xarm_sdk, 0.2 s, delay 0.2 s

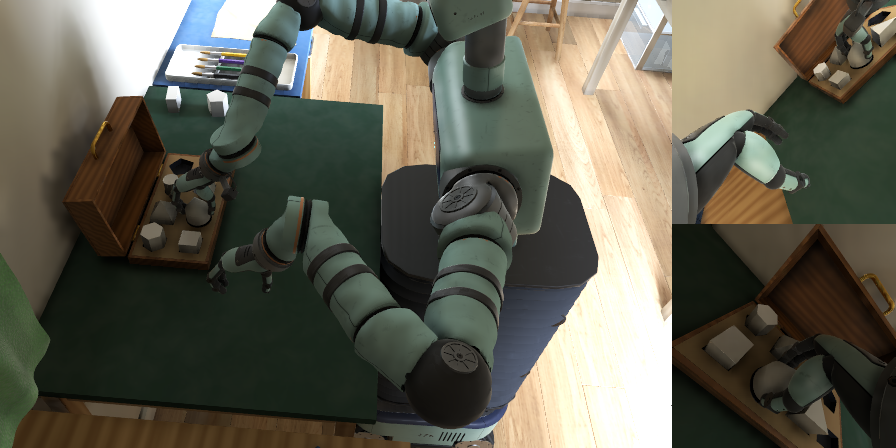R 579 38 861, -1 0 -100, 100 -5 -1, 42, tips 13 10 104, 18 64 105, 4 65 106. L 435 281 962, 0 0 -100, -100 1 0, 55, tips 12 -6 105, 18 -73 106, 3 -73 105. Base. Camera 299 790 1728, -1 -65 -76, -100 -5 5
right.set_servo_cartesian([578.9, 37.5, 860.8, -179.4, 0.1, 87.4])
right.set_gripper_position(440)
right.move_thumb(12.9, 10.1, 104.5)
right.move_index(18.3, 64.4, 105.2)
right.move_middle(3.6, 64.5, 105.6)
left.set_servo_cartesian([434.7, 281.1, 962.5, -180.0, -0.1, -90.9])
left.set_gripper_position(578)
left.move_thumb(12.3, -5.6, 104.6)
left.move_index(17.6, -72.8, 105.5)
left.move_middle(3.0, -73.1, 105.1)
base.move(0.0, 0.0, 0.0)

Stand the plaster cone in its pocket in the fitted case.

right.set_servo_cartesian([579.0, 36.5, 853.6, -179.8, 0.6, 87.4])
right.set_gripper_position(286)
right.move_thumb(13.6, 24.9, 102.5)
right.move_index(17.7, 56.2, 104.0)
right.move_middle(3.9, 58.0, 104.2)
left.set_gripper_position(585)
left.move_thumb(12.4, -5.4, 104.5)
left.move_index(17.6, -73.0, 105.5)
left.move_middle(3.0, -72.9, 105.1)
base.move(-0.1, 0.0, 0.0)
